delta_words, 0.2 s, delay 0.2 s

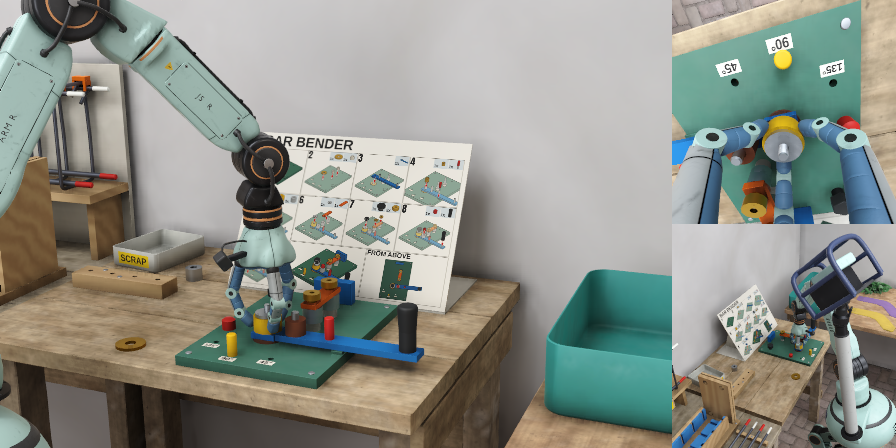R -118 536 1426, 0 100 -1, -37 1 93, 37, tips 0 -27 146, 22 13 146, -23 13 146. Base. Camera 570, -1 26 96, 100 2 0

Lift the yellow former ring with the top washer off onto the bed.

R up 28 close 15t500517493i479488489m522488489 B500500500
